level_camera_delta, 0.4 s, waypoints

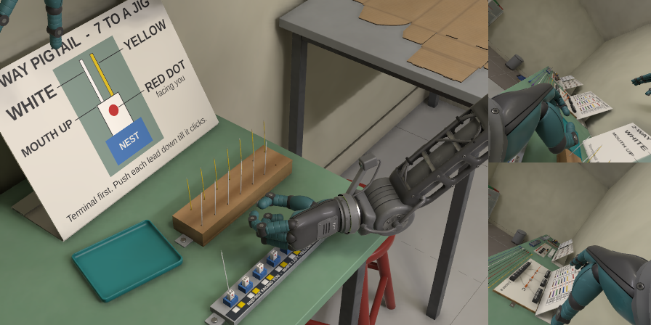R -309 536 898, -27 91 -31, -61 -41 -68, 96, tips 15 -12 123, 21 106 124, 4 106 125, -13 107 122. L 3 832 872, -93 5 36, 37 13 92, 6, tips 18 -31 107, 18 -62 108, 6 -43 74, -10 -40 66. Base. Camera 941, -1 64 77, 100 1 0

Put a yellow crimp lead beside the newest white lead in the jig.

R500500500t500500500 L529509652502501503501t500500500i501500500m500500500r500500500
